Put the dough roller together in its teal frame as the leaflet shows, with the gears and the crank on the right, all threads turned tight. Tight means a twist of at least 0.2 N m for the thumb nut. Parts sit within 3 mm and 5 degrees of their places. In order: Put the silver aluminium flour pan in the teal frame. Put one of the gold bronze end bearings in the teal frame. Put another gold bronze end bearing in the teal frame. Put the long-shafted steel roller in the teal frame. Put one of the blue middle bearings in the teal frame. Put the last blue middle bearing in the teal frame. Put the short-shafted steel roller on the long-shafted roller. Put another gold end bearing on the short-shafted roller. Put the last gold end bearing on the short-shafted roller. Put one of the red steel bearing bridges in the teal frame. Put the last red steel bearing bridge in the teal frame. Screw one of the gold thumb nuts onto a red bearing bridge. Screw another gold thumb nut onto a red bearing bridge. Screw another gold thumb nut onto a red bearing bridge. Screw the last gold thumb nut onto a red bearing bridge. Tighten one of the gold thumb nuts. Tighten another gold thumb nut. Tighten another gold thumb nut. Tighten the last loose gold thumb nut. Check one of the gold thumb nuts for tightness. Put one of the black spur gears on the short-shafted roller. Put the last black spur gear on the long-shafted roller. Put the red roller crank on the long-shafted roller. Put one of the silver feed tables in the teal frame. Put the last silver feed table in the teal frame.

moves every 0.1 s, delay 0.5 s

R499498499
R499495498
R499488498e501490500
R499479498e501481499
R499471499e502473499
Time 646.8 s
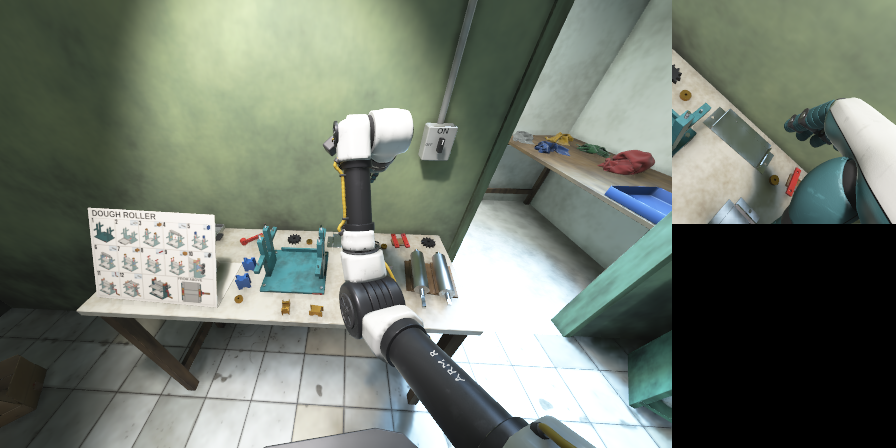C538 R517579379500600500487500599096t515488623i521606624m504606625r487607622l472604602e516591307 E493537

R499473498e502474499
R499475499e502476499
R499479499e501479499
R499483499e501482498
R499490499e501488497
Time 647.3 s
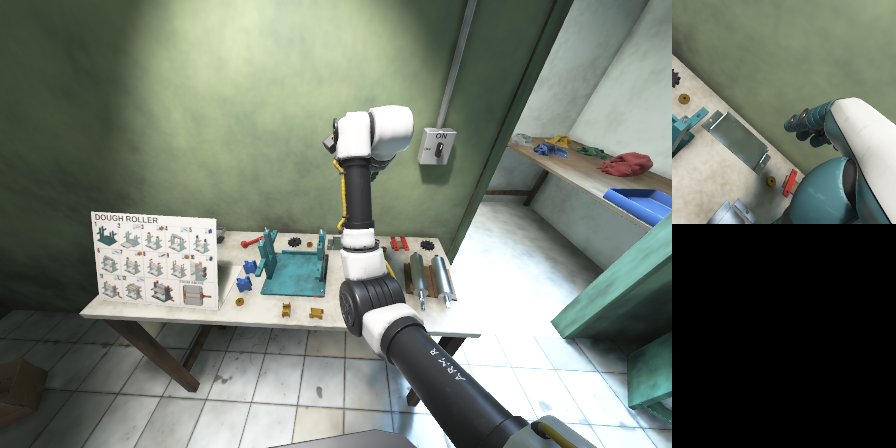C538 R517577380500600500487500599096t515488623i521606624m504606625r487607622l472604602e516591308 E493537

hold
hold
hold
hold
hold
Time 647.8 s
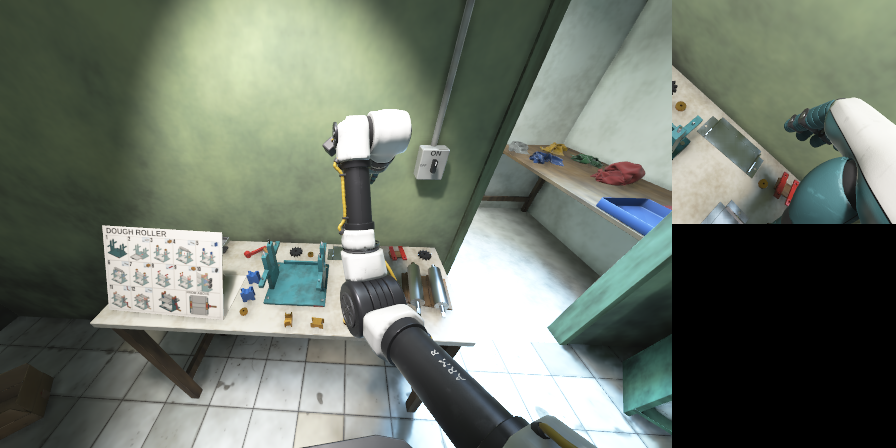C537 R517578381500600500487500599096t515488623i521606624m504606625r487607622l472604602e517591309 E493537

hold
Rr500498500
Ri501500500m501500500r500475500l501490505
Ri502500500m502500500r501445484l504460505
Rr502440459l507438484
Ri502500500r503461446l506447457
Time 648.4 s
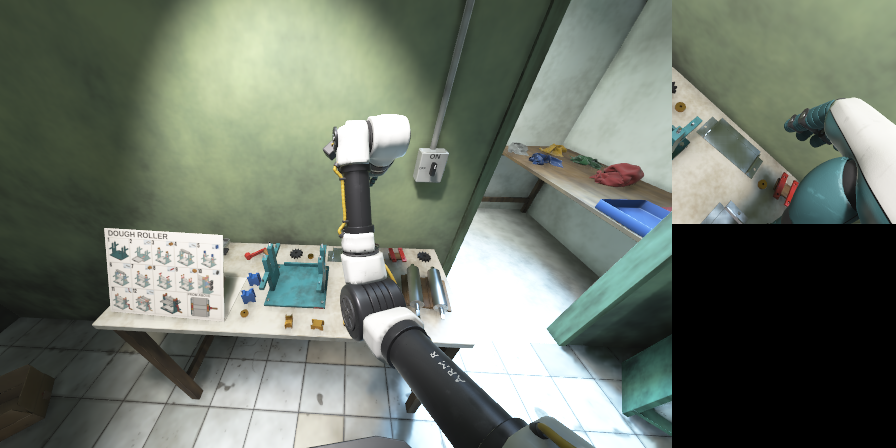C537 R517579382500600500487500599096t515488623i521606624m504606625r487607622l472604602e517591308 E493537

Rr501487461l503474456
Rr501499483l500497472
Rr500500495l500500493
R503499497501501499500t500506501i500491501m500493500l501501496
R519505491505504497500t500512501i500485501m500488500r500500499
R536510485510507494500t500513501i500486500m500488500
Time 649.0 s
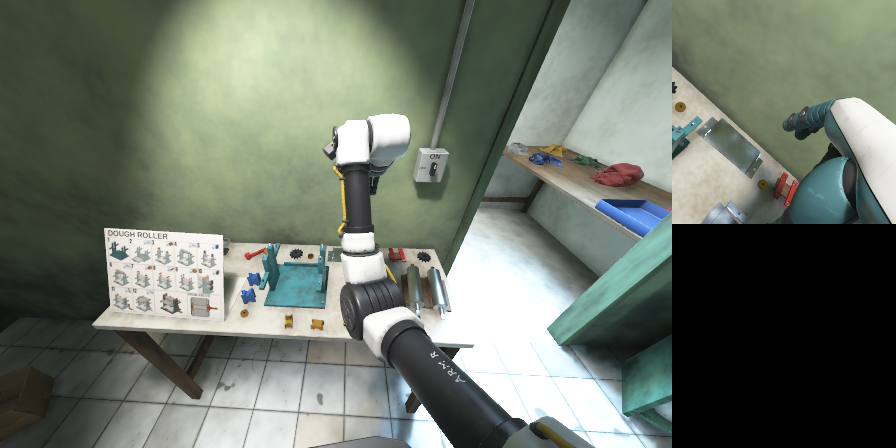C537 R517579382500600500487500599096t515488623i523605624m506606625r489541584l478542589e517591308 E493537

R545513482513508493500t500513500i500489500m500488500l500500499
R546512483513509493500t500512500i500488500m500488500
R546511484512509493500t500513500i500487500m500488500
R546511484511508494500t500512500i500495500m500488500
R547510485509508496500t500504500i500496500m501495500
